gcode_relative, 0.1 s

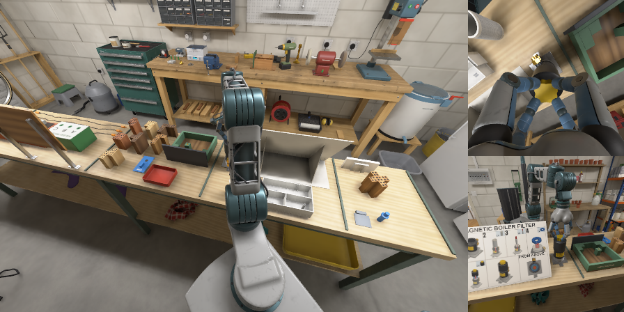R 562 -244 178, 0 0 -100, 80 -60 0, 38, tips 0 -28 156, 28 0 157, 0 29 157, -29 0 157. Base. Camera 8 118 713, 59 -40 -71, -56 -83 0

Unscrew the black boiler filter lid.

G91 G1 X0.1 Y0.4 Z0.1 A0.0 B0.0 C11.6 S23.3
